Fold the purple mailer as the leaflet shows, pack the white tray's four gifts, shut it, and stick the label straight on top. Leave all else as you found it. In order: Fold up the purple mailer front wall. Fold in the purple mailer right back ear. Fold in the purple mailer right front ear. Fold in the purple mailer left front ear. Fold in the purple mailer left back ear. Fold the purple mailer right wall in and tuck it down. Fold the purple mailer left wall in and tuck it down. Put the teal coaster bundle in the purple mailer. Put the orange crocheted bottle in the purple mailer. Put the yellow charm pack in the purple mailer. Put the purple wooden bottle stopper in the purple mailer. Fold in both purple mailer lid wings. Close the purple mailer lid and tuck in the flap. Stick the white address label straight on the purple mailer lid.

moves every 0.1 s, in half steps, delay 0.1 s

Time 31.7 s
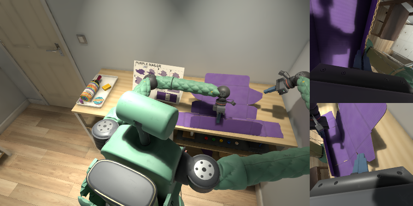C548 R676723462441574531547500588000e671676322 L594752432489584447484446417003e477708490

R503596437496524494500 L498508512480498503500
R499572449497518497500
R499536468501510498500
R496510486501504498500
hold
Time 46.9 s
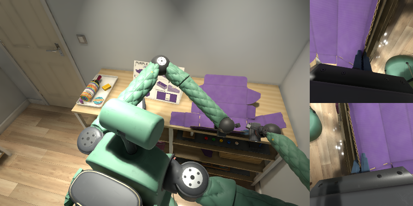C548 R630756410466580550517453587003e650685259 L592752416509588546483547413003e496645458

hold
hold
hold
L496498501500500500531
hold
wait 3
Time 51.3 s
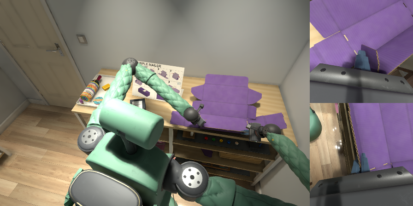C548 R630756410467580550518453587003e649686259 L568754434547582532556500417000e447666488

L498498499
L484490498
L449474499
L425460484e450476508
L420454457e462472506
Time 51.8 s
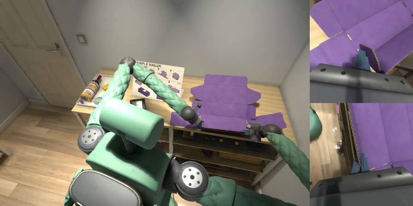C548 R630756410466580550517453587003e649686259 L560750434547582532556500417000e440663489

L436462465499504497500e465478502
L460474522501512496500e433484508
L478482579501520496500e403488510
L488488604501522496500e399494509
L493492610502520494500e411496505
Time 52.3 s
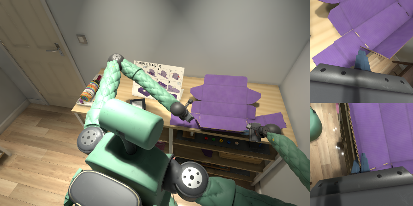C548 R630756410466580550517453587003e650685259 L550744442553580527545500411000e420658491

L497494609502520494500e421496502
L498492607502520494500e435494498
L498496607502520494500e444494497
L497510597502518494500e465500498
L497540580501514496500
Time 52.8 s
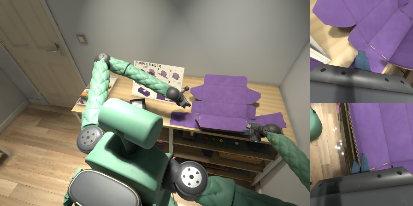C548 R630756410466580550517453587003e649685259 L550744470561577518529499404000e402657491

L496562552501510498500
L496580524e511560510
L507576505e528558510
L526554492503500499500
L539522486
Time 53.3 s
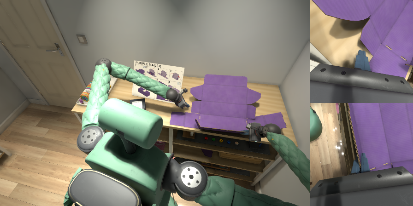C548 R630756410466580550517453587003e649686259 L552762477562577516524500403000e405669493

L538494477
L532470471e542486500
L527458459e543476498
L534458457e552480497
L544466465e561486496
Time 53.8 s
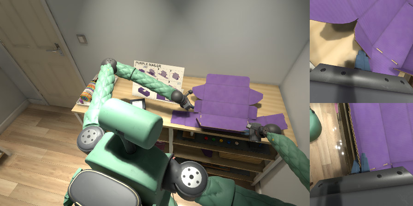C548 R630756410467580550519453586003e649685258 L561756470562576516525500403000e414666493

L557476471e572494496
L564488480e576500495
L539486491
R494496500501496498500 L490462499
L450430508e453454496
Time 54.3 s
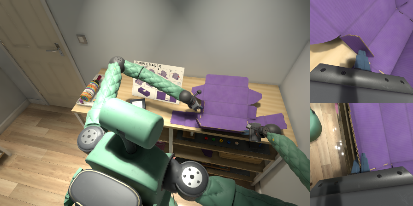C548 R630756411466580550518453586003e649685259 L571751466562577516525500403000e423663492

L442408513e441436492
R497496497 L457402512e458432487
L476394513e472428484
L493394521497502501510e481434483
L502398535494506500508e480448484
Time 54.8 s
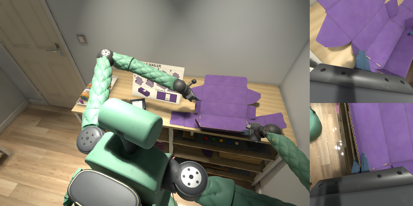C548 R629756410466579550517453586003e649686258 L563725470563577515524500403000e410645488

L508416554491510497522e481480493
L516436574487516495500e488516504
L523458585483518494530
L529470587482520496500
L529472587482520496523
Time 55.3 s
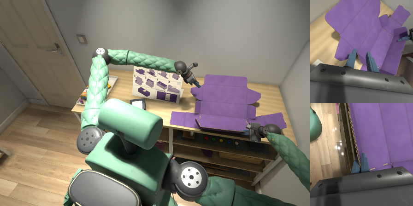C548 R629756410466580550517453587003e649686259 L568711489566575497511487401037e406650489

L529470585481522493500
L529470587481522493515
L527470584483520494500
L529472587483520494515
L527480586483520494500
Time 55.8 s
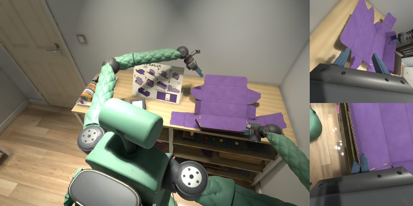C548 R629756410466580550517453587003e649686258 L576703512566570472491470405083e417670493

L522502569485516495500
L513536541491510497500e561546496
L504550514
L497534503
L496512499
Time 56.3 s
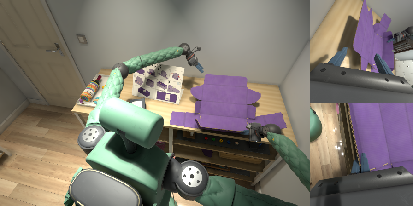C548 R629756410466580550517453587003e649686258 L580711523565566461482463409082e427679493

hold
L499498497
hold
hold
hold
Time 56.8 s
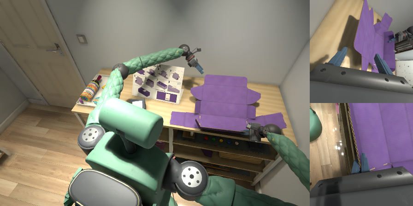C548 R630756410466580550517453587003e649686258 L580712522565566462483464408082e427680493

hold
R498496499 L494494498
hold
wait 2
L512498491504506512500
L526500486508510526500
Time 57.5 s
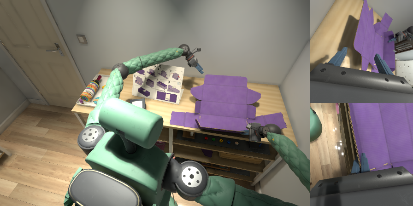C548 R629756410466580550517453587003e649686258 L580712522562568461482464408082e429678493

L538510477510510527500
L539526474507508522500
L535544472504506512500
L530548468501502504479
L520530461493500502500
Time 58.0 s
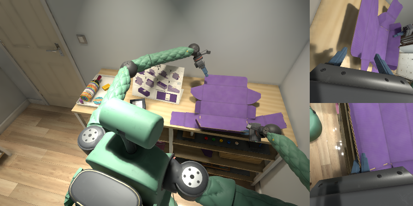C548 R630756410466580550517453587003e649686259 L590718517548579461482466408082e445675489

L512496449487500502460
L500460441484500503460
L489442430482500502460
L484434426487500502460e489480500
L482442430494500500463e491472501
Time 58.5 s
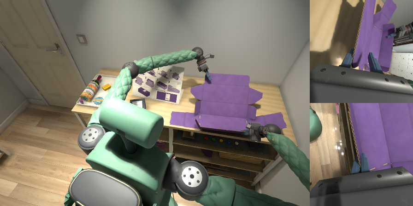C548 R630756410466580550517453587003e649685258 L591714502546574452483454413026e443673490

L489464454e503482499
L493486485e511504498
Le516512497
hold
hold
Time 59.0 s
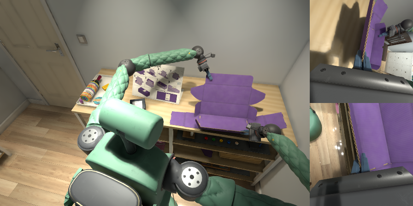C548 R630756410466580550517453587003e649686259 L590708494546574451483453414003e441671490

hold
R499496497498500499531
R504490495
R515466482
R524440464500502500503 L498498499500500500500
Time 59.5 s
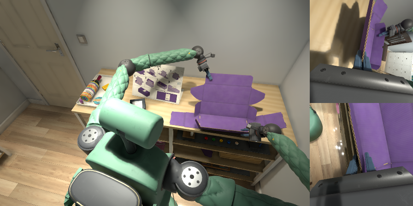C548 R630755410466580549517454587034e649686257 L590708494546574451483453413003e441670490

R528424452 L497496497
R528422452501500498530
R534418457499500497500e484510473
R544424460499504497523
R568452465497514497500
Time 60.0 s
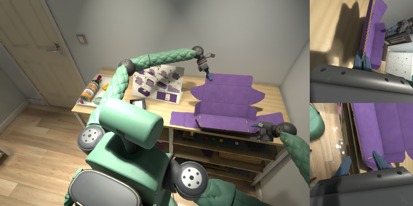C548 R639735399467580550517453587076e643688244 L590708494546574451483453413003e441670490

R593484465494522494507
R604504469493526489500
R607512468494526487508
R607514468493528489500e499504497
R604516469493528489507
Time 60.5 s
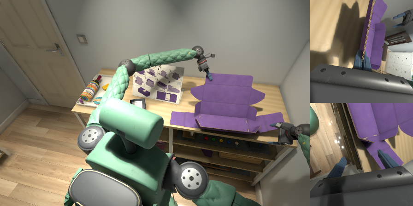C548 R664734390483585551531456584094e640688239 L590708494546574451483453414003e441670490

R601528472495526490500
R587542476495522490500
R556562490496514492500
R526572511
R505552540501502498500
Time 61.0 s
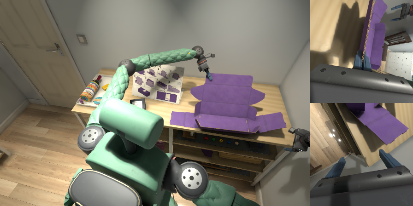C548 R686746385498587549543457579101e641687241 L590708494546574451483453414003e441671490

R498524559
R485500565
R471486558
R447470541
R425462524502498501500
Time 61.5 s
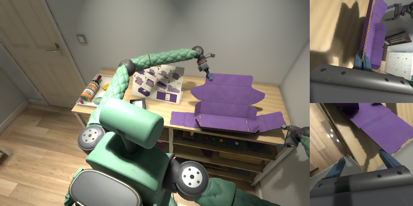C548 R683750399499587549544456579101e646685252 L590708495547574451484453413003e440670490

R414462514504496501500
R412468513
R411478517503498503500e504504512
R407484518503498503500e505504515
R407490518503498503500e505502515
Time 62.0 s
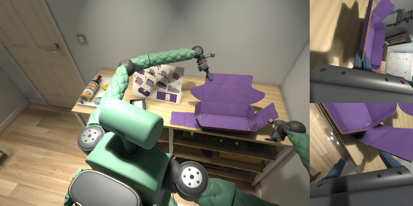C548 R661742404497585552543454578101e646686250 L589707494547574451484453413003e440671490

R414490516503498503500e508498518
R445494510
R478496503501498503500
hold
hold
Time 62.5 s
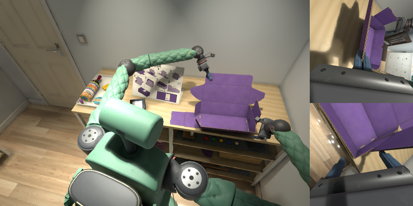C548 R647741407495584554544453577101e646686251 L590708494546574451483453414003e441670490

R496496499
hold
R498492506503500497500 L495492485507500498500
R500488517510500497500 L491480461518500496500
R502484524516498497500 L487470440527500495500
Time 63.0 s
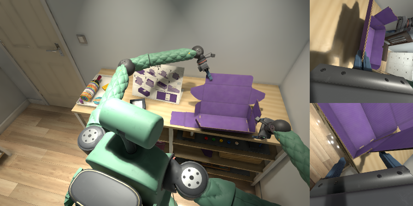C548 R647741409496583556543451576101e646686251 L589706491547576455483458411003e438667490

R501482526518498496500 L484468433529500496500
R503484527518500496500 L483472434527502495500
R502484530518500496500 L486476433527502495500
R504484531518500496500 L486480433529502496500
R503484529518500496500 L484482431529502496500e499436485
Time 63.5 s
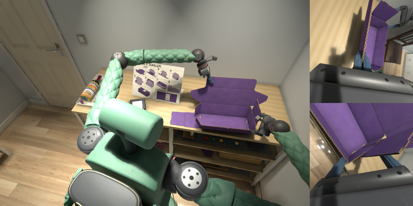C548 R649737416498573569541438567102e646686252 L586700474551583476482484403003e431651489

R503484527518500496500 L482486430529504496500e502432482
R503482527518500496500 L483490428527504497500e507434479
R499486521512496489500 L486494444520504499500e512456483
R493492513499490478500 L491494471511504500500e513486492
R487498508489486473497 L494498492e512510502
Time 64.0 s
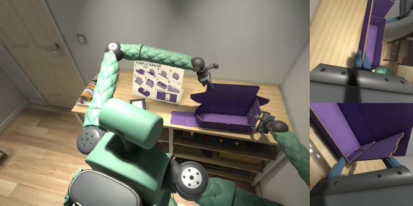C548 R650735421501565576533428561102e647686254 L583698460555584494482505402003e429634484

R482500508485486469500 Le513520507
R481502506485486469500
R482502502484484469497 L499498496
R485502501483484471496
R484504503480484472500
